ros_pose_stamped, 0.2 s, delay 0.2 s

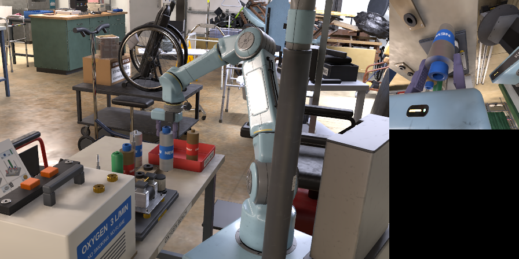R 539 -140 224, -1 0 -100, -93 -36 1, 48. Base. Camera -419 925 735, 59 -74 -32, -77 -64 4
pose: {position: {x: 0.5390, y: -0.1403, z: 0.2238}, orientation: {x: 0.824, y: -0.566, z: -0.003, w: 0.002}}
gripper: {position: 0.0484}
base: {forward: 0.0000, left: 0.0000, turn_left: 0.000}

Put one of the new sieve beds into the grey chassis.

pose: {position: {x: 0.5208, y: -0.0590, z: 0.2798}, orientation: {x: 0.824, y: -0.566, z: -0.004, w: 0.001}}
gripper: {position: 0.0392}
